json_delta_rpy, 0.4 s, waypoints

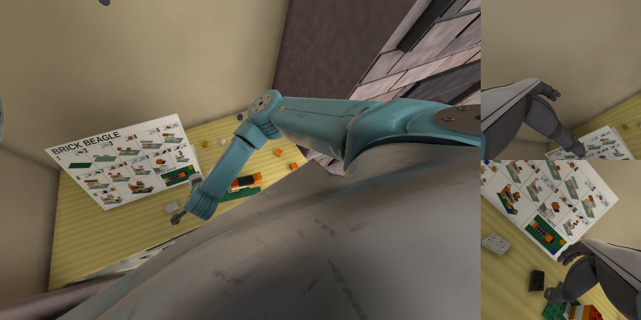R 334 -2 815, 0 0 -100, 99 -17 0, 61, tips 15 11 124, 24 86 125, 6 88 125. L 542 -31 1322, 0 0 -100, -100 0 0, 96, tips 15 12 123, 21 -106 124, 4 -106 125. Base. Camera 99 -34 1417, 40 -25 -88, -53 -85 0

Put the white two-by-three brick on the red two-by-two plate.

{"right": {"position": {"x": 35.9, "y": 142.2, "z": -36.6}, "rotation": {"roll": 0.1, "pitch": -0.3, "yaw": 10.7}, "grip": 0.59, "thumb": {"thumb_x": 0.0, "thumb_y": -0.4, "thumb_z": 0.0}, "index": {"index_x": -0.1, "index_y": -4.2, "index_z": 0.0}, "middle": {"middle_x": -0.1, "middle_y": -6.2, "middle_z": 0.1}}, "left": {"position": {"x": 0.2, "y": 0.4, "z": 0.1}, "rotation": {"roll": -0.1, "pitch": 0.0, "yaw": 0.0}}}
